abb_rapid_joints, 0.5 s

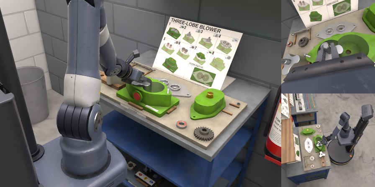R joints -32 25 122 -129 28 -31, 482 167 117, 81 7 -58, 9 -100 0, 19. Torso joints 526. Base. Camera -256 -579 685, 59 61 -53, 72 -70 0
MoveAbsJ [-32.1,24.7,122.3,-128.7,28.5,-31.2], vmax, fine, tool0;
g_MoveTo 19.5;
Set_torso [526.0];
Set_base [0.0,0.0,0.0];

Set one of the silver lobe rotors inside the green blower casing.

MoveAbsJ [-32.1,24.7,122.3,-128.6,28.5,-31.2], vmax, fine, tool0;
g_MoveTo 34.5;
